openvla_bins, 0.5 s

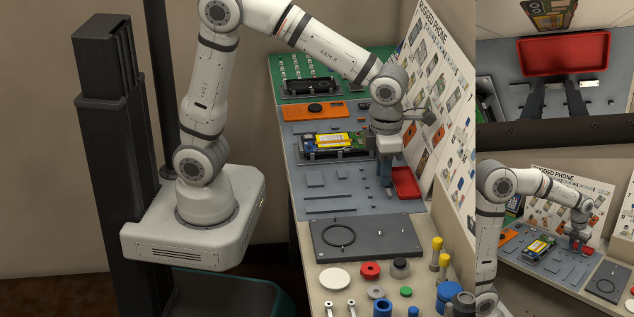R 318 37 1576, 6 84 55, 4 55 -84, 29. Camera 930, -6 -84 -55

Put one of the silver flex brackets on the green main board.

127 122 125 128 128 128 45
